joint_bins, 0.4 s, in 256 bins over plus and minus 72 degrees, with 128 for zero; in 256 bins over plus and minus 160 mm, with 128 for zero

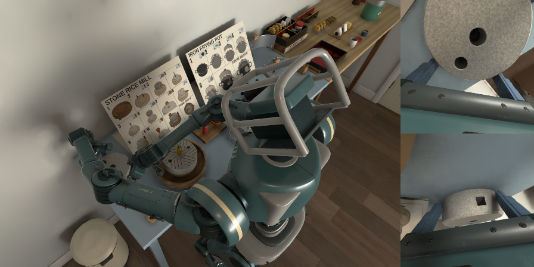R joints 80 -20 -113 56 -122 42 59, 503 250 25, 48 40 -78, -64 77 1, 110. L joints 85 31 -107 42 -75 76 -131, 601 330 36, -5 -3 -100, -63 78 1, 110. Torso joints 429. Base. Camera -101 420 1032, 43 -42 -80, -69 -72 1

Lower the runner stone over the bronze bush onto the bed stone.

125 127 132 124 127 129 123 254 129 130 128 133 127 127 131 255 128 128 128 128
